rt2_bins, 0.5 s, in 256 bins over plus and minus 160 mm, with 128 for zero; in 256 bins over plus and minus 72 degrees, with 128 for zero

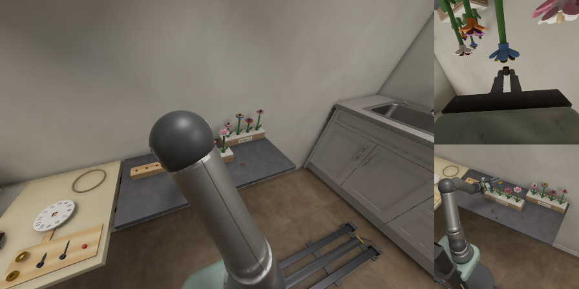R 623 9 249, 81 -58 -1, 58 81 1, 13. Base. Camera 13 120 665, 73 -27 -63, -35 -94 0

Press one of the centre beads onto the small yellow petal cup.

0 128 128 125 127 128 128 247 128 128 128
